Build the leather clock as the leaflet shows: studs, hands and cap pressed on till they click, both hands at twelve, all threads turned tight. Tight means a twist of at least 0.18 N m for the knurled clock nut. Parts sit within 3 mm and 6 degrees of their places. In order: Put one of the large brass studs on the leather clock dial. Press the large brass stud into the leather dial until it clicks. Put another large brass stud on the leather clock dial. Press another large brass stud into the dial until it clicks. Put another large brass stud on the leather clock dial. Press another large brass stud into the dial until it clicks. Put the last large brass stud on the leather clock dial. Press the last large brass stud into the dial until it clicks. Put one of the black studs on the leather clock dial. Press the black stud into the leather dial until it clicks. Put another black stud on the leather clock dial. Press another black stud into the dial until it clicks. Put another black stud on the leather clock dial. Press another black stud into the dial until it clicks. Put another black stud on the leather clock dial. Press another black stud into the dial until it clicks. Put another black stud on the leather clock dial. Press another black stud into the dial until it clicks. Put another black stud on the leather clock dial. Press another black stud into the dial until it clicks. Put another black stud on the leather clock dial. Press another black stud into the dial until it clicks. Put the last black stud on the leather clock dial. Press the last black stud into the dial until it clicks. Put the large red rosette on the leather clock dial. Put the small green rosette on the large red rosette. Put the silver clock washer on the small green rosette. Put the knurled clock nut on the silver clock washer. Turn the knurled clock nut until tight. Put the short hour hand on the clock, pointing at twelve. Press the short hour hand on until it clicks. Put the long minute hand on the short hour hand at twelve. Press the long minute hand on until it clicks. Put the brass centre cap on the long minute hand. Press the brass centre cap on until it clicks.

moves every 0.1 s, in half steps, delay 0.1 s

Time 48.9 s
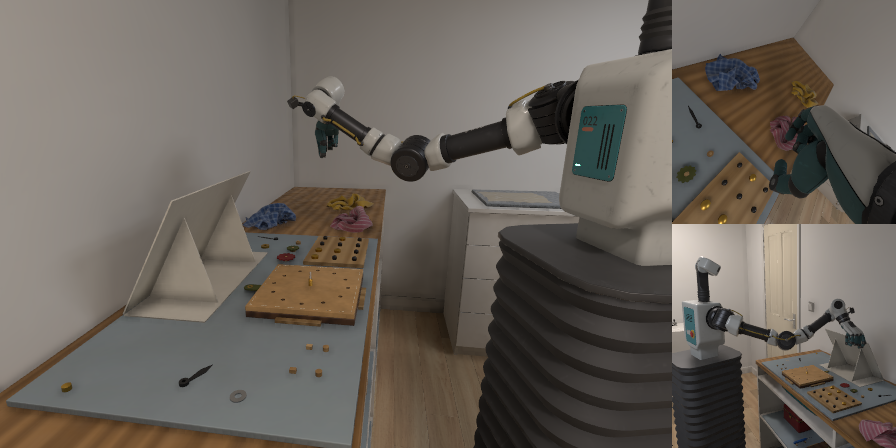C517 R482533546500600500487500599018t516524606i517570608m506544575r490540566l479539560e546525487

B505481576
B505482573
B504484566
B504485560
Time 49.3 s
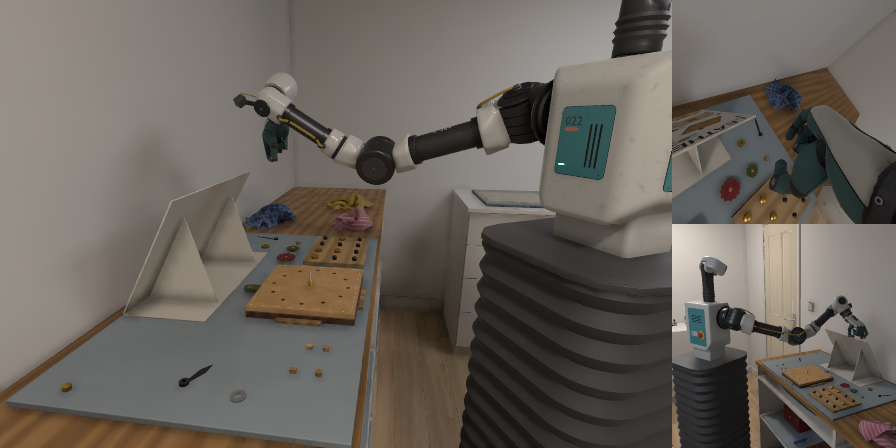C517 R448533518500600500465500593018t516524606i517570608m506544575r490540566l479539560e524525476

B503487551
B502489541
B502492532
B501495520
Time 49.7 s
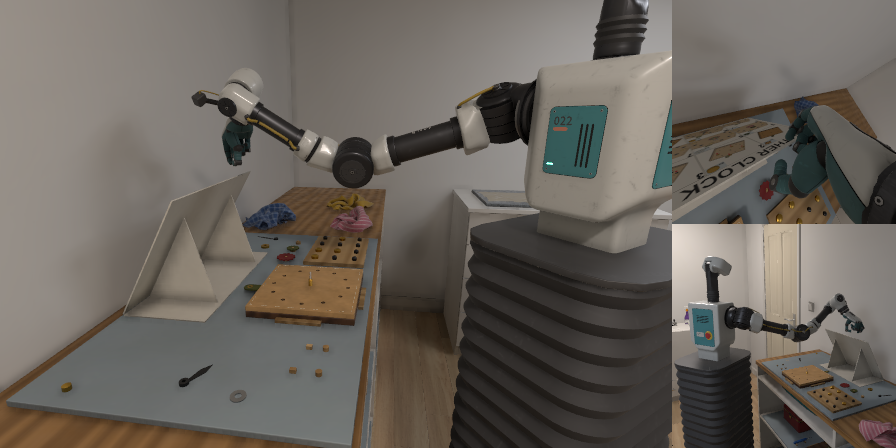C517 R428533496500600500450500587018t516524606i517570608m506544575r490540566l479539560e510526466

B501498509
hold
hold
hold
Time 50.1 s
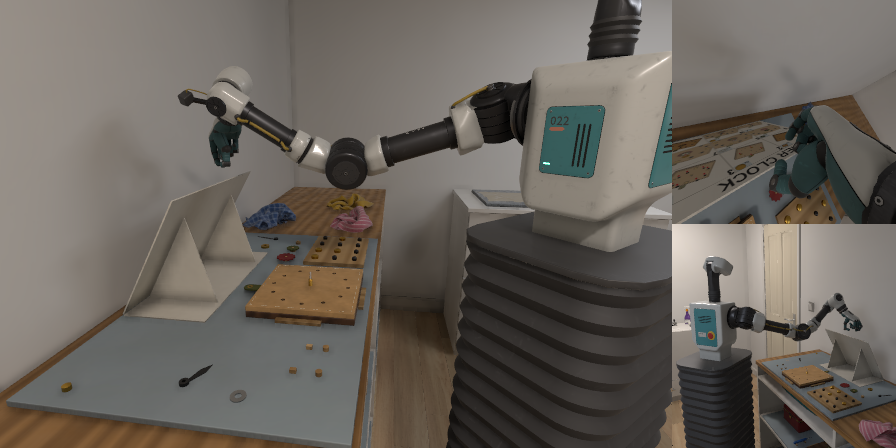C517 R424533489500600500447500585018t516524606i517570608m506544575r490540566l479539560e507526463

hold
R502490508494506501500
R503484517488512504500
R504474527478520507500
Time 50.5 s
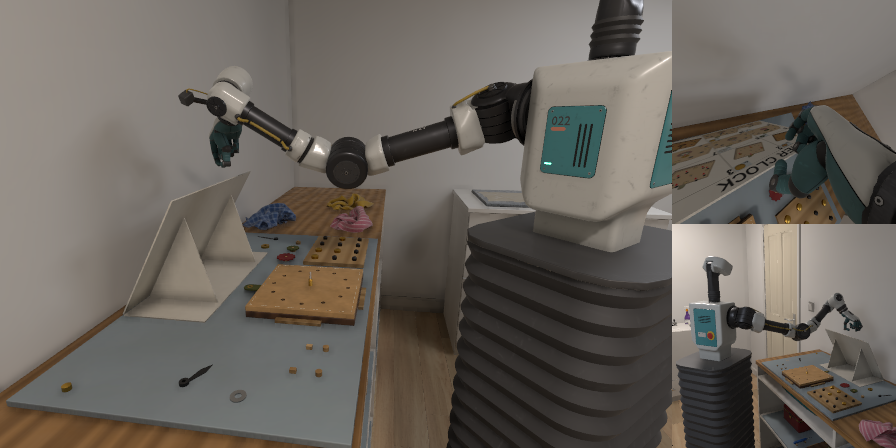C517 R424533490500600499448501585018t516524606i517570608m506544575r490540566l479539560e507525463

R505470535472526510500
R505466542468532512500
R506472545467534516500
R506482541469532517500
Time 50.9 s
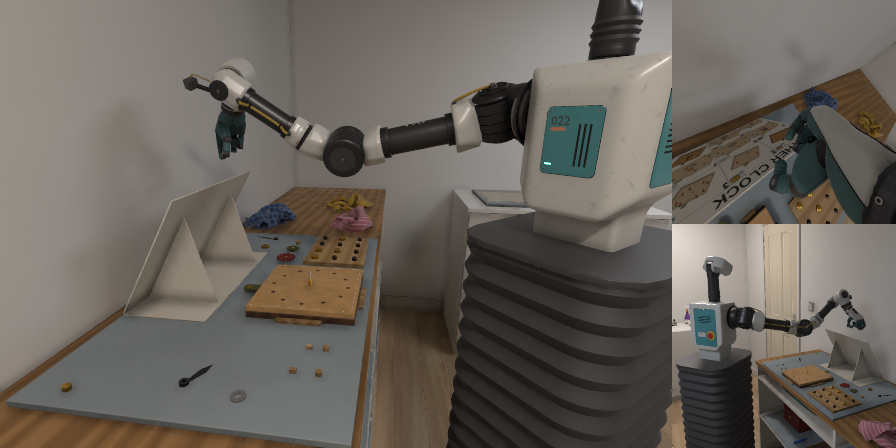C517 R424528496492598482463514592018t516524606i517570608m506544575r490540566l479539560e506518467

R507492539472530517500
R506496531478524514500
R506496523482518512500
R505496513489512509500
